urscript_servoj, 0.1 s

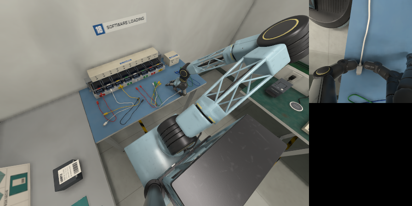R joints 96 52 55 129 -75 38 7, 391 -378 810, 7 1 -100, 99 12 8, 15, tips 0 -20 158, 30 124 157, 0 18 160, -30 124 157. Torso joints 493. Base. Camera -3 163 1630, 44 -31 -85, -57 -82 0
servoj([1.6766, 0.9105, 0.9516, 2.2513, -1.3036, 0.6600, 0.1218])
rq_move(231)
set_thumb([0.000, -0.020, 0.158])
set_index([0.030, 0.124, 0.157])
set_middle([0.000, 0.018, 0.160])
set_ring([-0.030, 0.124, 0.157])
set_torso([0.493])
set_base([0.000, 0.000, 0.0000])

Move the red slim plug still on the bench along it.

servoj([1.6955, 0.8956, 0.9811, 2.2615, -1.2817, 0.6735, 0.1114])
set_ring([-0.030, 0.125, 0.158])
set_torso([0.495])
set_base([0.000, 0.000, -0.0002])
